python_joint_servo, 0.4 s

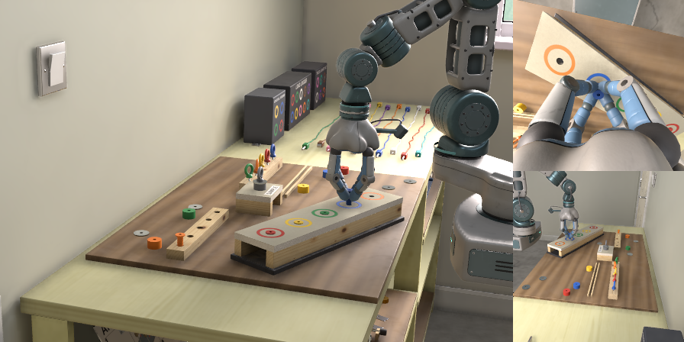R joints 41 -68 -8 140 0 48 -28, 395 -3 96, 0 0 -100, 57 82 0, 6, tips 0 -13 156, 12 0 156, 0 13 156, -13 0 156. Torso joints 568. Base. Camera 112 1625 614, 27 -92 -28, -96 -29 3
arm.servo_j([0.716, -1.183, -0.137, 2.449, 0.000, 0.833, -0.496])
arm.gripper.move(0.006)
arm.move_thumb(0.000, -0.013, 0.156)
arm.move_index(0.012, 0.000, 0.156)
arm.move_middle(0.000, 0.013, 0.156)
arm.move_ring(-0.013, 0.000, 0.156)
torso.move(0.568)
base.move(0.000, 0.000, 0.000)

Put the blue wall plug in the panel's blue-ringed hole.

arm.servo_j([0.754, -1.227, -0.093, 2.443, -0.001, 0.793, -0.488])
arm.move_thumb(0.000, -0.014, 0.156)
arm.move_index(0.013, 0.000, 0.156)
arm.move_middle(0.000, 0.014, 0.156)
arm.move_ring(-0.014, 0.000, 0.156)
